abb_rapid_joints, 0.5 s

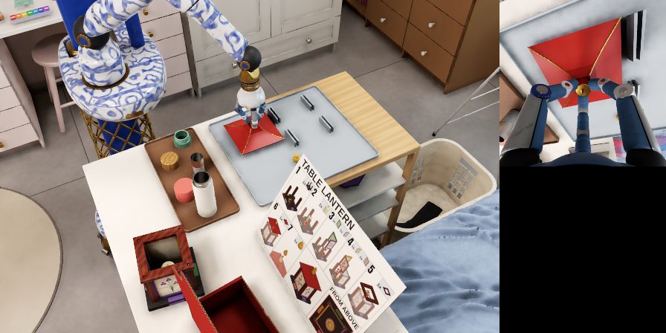R joints -49 47 -2 90 2 43 1, 414 383 71, 0 0 -100, 71 70 1, 17, tips 0 -16 146, 15 9 146, -14 9 146. Torso joints 591. Base. Camera 1492 -87 1195, -61 25 -75, 43 90 -4
MoveAbsJ [-48.6,47.2,-1.9,89.7,2.1,42.9,1.2], vmax, fine, tool0;
g_MoveTo 17.2;
Set_thumb [0.0,-15.9,146.2];
Set_index [15.0,9.4,146.1];
Set_middle [-13.7,8.7,145.9];
Set_torso [590.9];
Set_base [0.0,0.0,0.0];

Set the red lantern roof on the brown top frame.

MoveAbsJ [-47.3,37.9,-3.0,98.2,2.3,37.9,2.0], vmax, fine, tool0;
g_MoveTo 2.2;
Set_thumb [0.0,6.1,134.2];
Set_index [-11.0,-7.6,128.1];
Set_middle [10.3,-6.3,127.9];
Set_base [0.0,0.1,0.0];
